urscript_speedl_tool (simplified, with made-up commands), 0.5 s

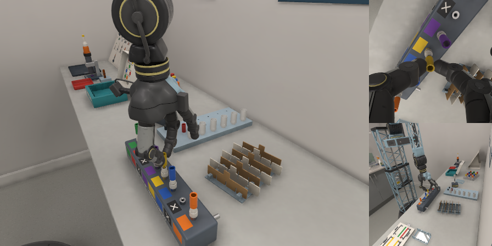R -53 304 400, 3 100 5, 47 -6 88, 7, tips 0 -17 175, 30 96 176, 0 13 177, -30 95 176. Base. Camera 434, -1 50 87, 100 2 0

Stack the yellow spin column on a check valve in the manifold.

speedl(in_tool([0.001, -0.002, 0.029, 0.00, 0.00, 0.00]), a=5)
rq_move(255)
set_thumb([0.000, 0.000, 0.000])
set_index([0.000, 0.000, 0.000])
set_middle([0.000, -0.004, -0.002])
set_ring([0.000, 0.000, 0.000])
set_base([0.000, 0.000, 0.000])
